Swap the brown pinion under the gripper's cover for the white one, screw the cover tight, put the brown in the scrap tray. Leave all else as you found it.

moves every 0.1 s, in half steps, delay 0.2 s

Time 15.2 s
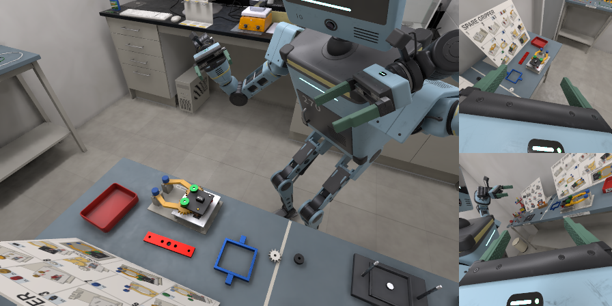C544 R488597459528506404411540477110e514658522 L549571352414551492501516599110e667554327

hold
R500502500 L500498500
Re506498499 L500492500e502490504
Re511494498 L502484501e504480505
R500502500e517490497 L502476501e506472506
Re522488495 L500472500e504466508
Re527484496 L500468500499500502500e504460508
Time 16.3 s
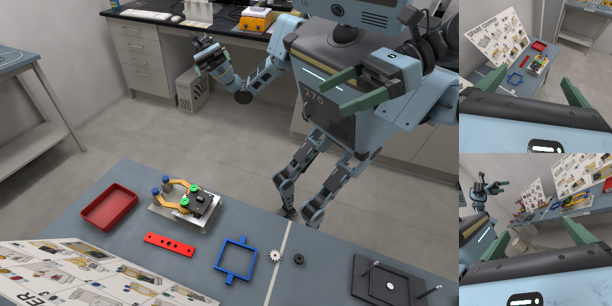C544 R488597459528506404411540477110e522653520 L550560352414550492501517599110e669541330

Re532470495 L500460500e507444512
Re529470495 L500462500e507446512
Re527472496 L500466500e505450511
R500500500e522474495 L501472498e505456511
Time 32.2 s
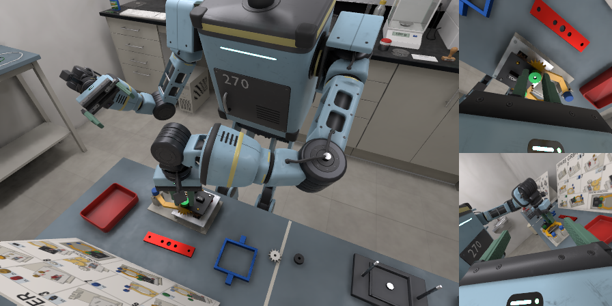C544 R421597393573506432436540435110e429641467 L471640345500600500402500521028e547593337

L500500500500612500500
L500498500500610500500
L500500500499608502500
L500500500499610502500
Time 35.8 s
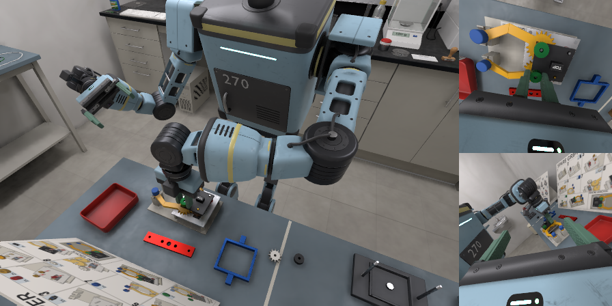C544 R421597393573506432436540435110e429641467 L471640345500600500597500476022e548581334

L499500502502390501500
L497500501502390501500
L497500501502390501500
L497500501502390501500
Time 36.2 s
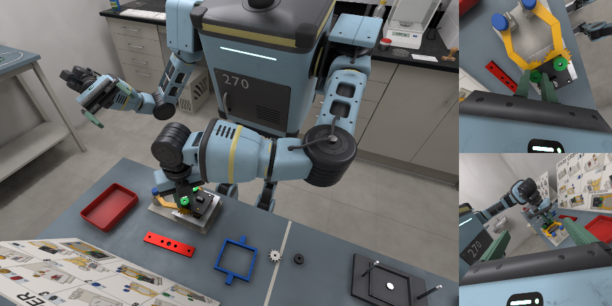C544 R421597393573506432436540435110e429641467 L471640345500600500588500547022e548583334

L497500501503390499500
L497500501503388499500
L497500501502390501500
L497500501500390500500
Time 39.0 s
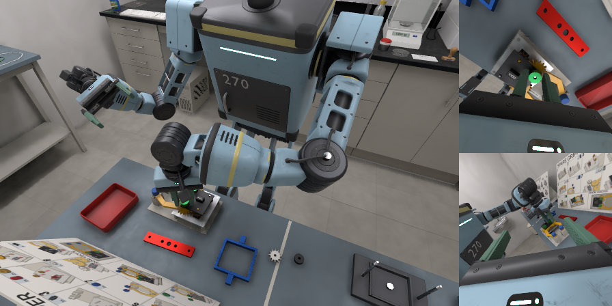C544 R421597393573506432436540435110e429641467 L471640345500600500401500511028e548592337

L499498502499610502500
L500500500499610502500
L500500500500610500500
L500500500500610500500
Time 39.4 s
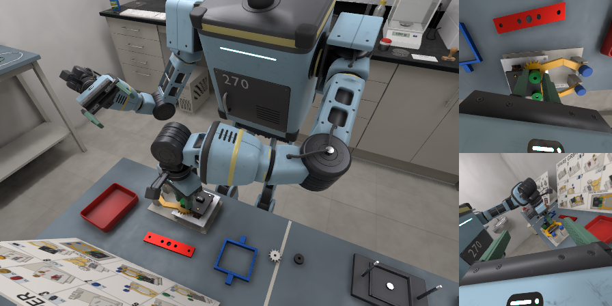C544 R421597393573506432436540435110e429641467 L471640346500600500441499581028e548589336

L500500500499610502500
L500500500499610502500
L500498500500610500500
L500500500500610500500
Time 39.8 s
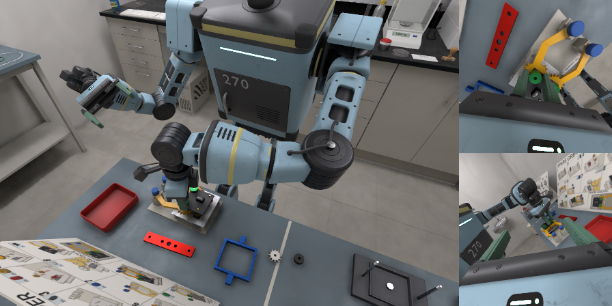C544 R421597393573506432436540435110e429641467 L471640346499600500520500598028e548586335

L498500499499610502500
L500500500499610502500
L502500501500610500500
L500500500500610500500
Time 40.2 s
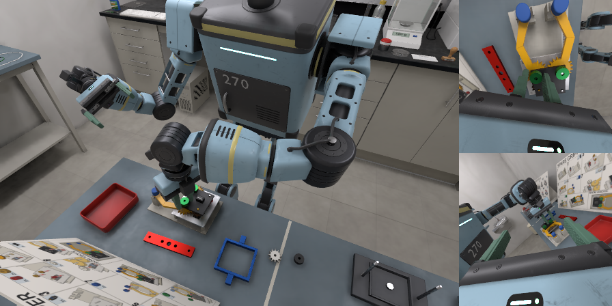C544 R421597393573506432436540435110e429641467 L471640345499600500580500560028e548584334

L498498499499612502500
L500500500497612501500
L501500498498610499500
L500500500500610500500
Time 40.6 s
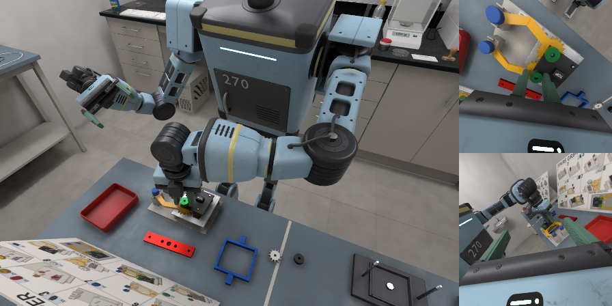C544 R421597393573506432436540435110e429641467 L471640345500600500596501470028e548581334

L500500500500610500500
L500500500499610502500
L500498500499612502500
L500500500500586500500
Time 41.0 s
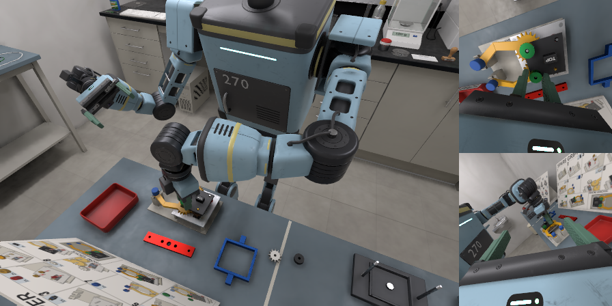C544 R421597393573506432436540435110e429641467 L471640345500600501552501414028e548580334

L500500500500542500500
hold
hold
hold
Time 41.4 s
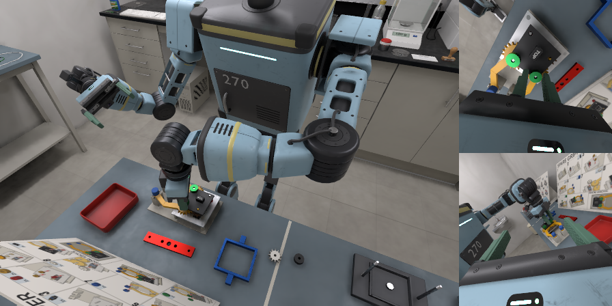C544 R421597393573506432436540435110e429641467 L471640345499600501504501400028e548578334

L500500500500498500472
hold
hold
hold
L500500500500476500500
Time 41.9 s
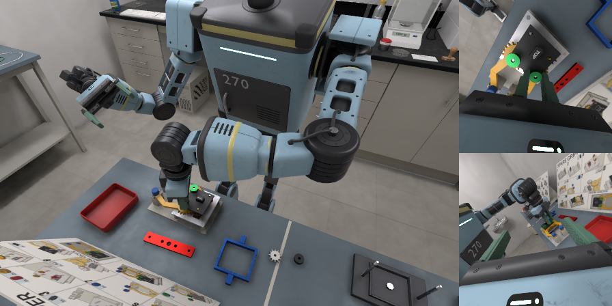C544 R421597393573506432436540435110e429641467 L471640345499600501504501400023e548578334

L500500500500432500500
L500500500501400498500
L500500500501390498500
L500500500501390498500
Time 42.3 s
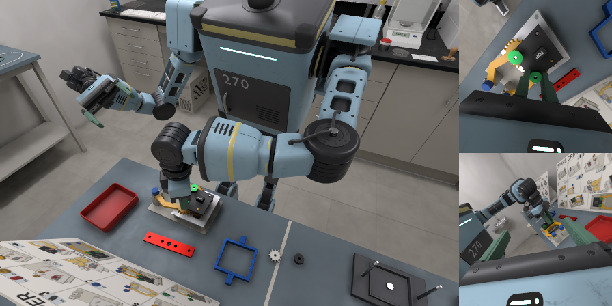C544 R421597393573506432436540435110e429641467 L471640345499600501537501407023e548579334

L500500500501390498500
L499500502502390501500
L499500502500390500500
L499500502500390500500
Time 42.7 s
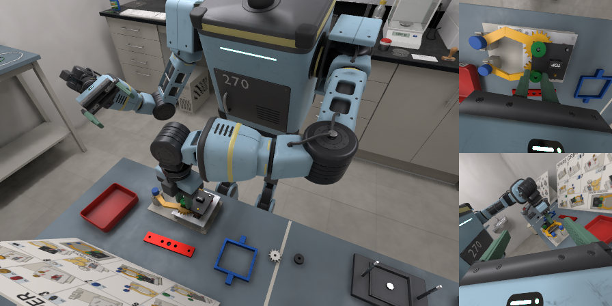C544 R421597393573506432436540435110e429641467 L471640345500600500594500466023e548581334

L499500502502390501500
L499500502502390501500
L497500501502390501500
L497500501502390501500
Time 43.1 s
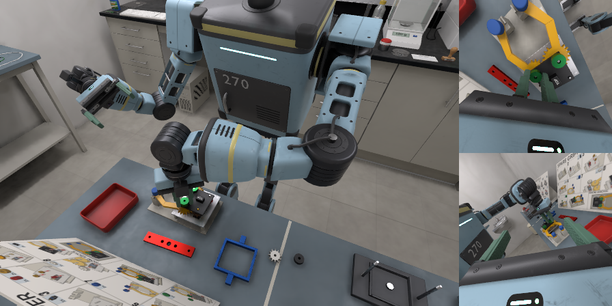C544 R421597393573506432436540435110e429641467 L471640345500600500593500537022e548582334

L497500501502390501500
L497500501500390500500
L497500501501388498500
L497500501502388501500
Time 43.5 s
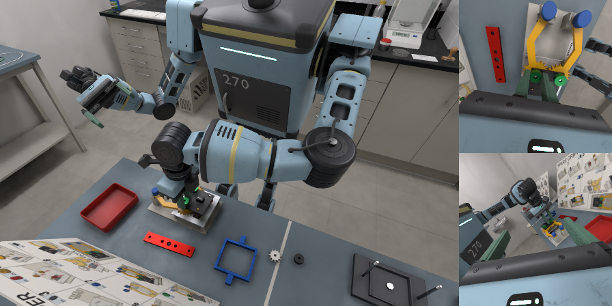C544 R421597393573506432436540435110e429641467 L471640345500600500526500597022e548585335

L497500501502390501500
L496500499502390501500
L497500498502390501500
L497500498500390500500
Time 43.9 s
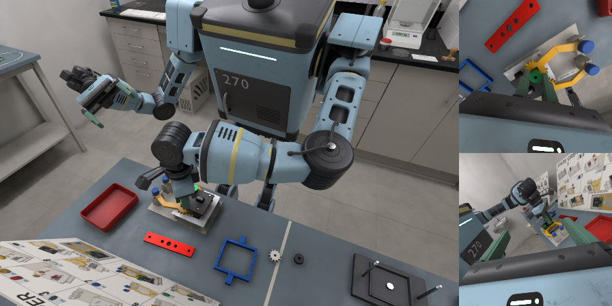C544 R421597393573506432436540435110e429641467 L471640346500600500445500584022e548588335

L498500499500390500500
L498500499500390500500
L498500499500390500500
L498500499502388501500
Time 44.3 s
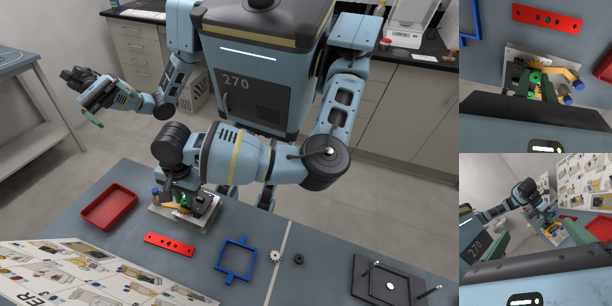C544 R421597393573506432436540435110e429641467 L471640346500600500403500526022e548590336

L498500499502388501500
L498500499500390500500e497526512
L498502499500390500500
L498502499500414500510
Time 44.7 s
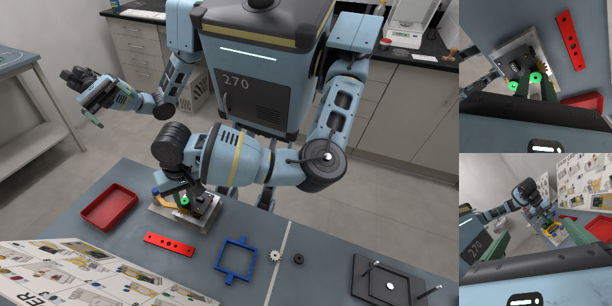C544 R421597393573506432436540435110e429641467 L471639346500600501422500437022e547596338

L500502500500458500506
hold
L500500500
L500500500500526500500
